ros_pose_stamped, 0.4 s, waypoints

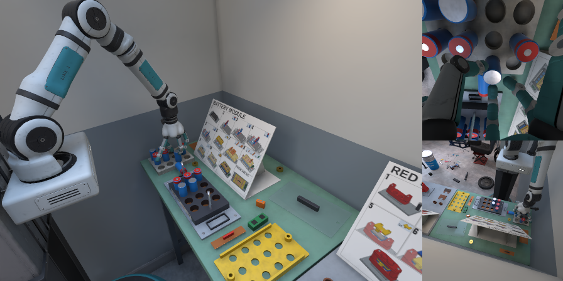R 503 222 80, -1 1 -100, 67 -74 -1, 35, tips 0 -24 147, 113 -37 129, 15 21 147, -15 20 147, -113 -37 129. Base. Camera 234 -721 656, 38 78 -49, 87 -48 -10
pose: {position: {x: 0.5031, y: 0.2219, z: 0.0804}, orientation: {x: -0.934, y: -0.358, z: 0.001, w: 0.004}}
gripper: {position: 0.0345}
thumb: {thumb_x: 0.0000, thumb_y: -0.0245, thumb_z: 0.1469}
index: {index_x: 0.1130, index_y: -0.0365, index_z: 0.1288}
middle: {middle_x: 0.0154, middle_y: 0.0211, middle_z: 0.1468}
ring: {ring_x: -0.0148, ring_y: 0.0205, ring_z: 0.1473}
little: {little_x: -0.1128, little_y: -0.0369, little_z: 0.1292}
base: {forward: 0.0000, left: 0.0000, turn_left: 0.000}

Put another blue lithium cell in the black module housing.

pose: {position: {x: 0.5024, y: 0.2215, z: 0.0733}, orientation: {x: -0.934, y: -0.358, z: 0.001, w: 0.004}}
gripper: {position: 0.0144}
thumb: {thumb_x: 0.0000, thumb_y: -0.0196, thumb_z: 0.1464}
index: {index_x: 0.1124, index_y: -0.0371, index_z: 0.1287}
middle: {middle_x: 0.0129, middle_y: 0.0180, middle_z: 0.1470}
ring: {ring_x: -0.0109, ring_y: 0.0155, ring_z: 0.1473}
little: {little_x: -0.1131, little_y: -0.0371, little_z: 0.1290}
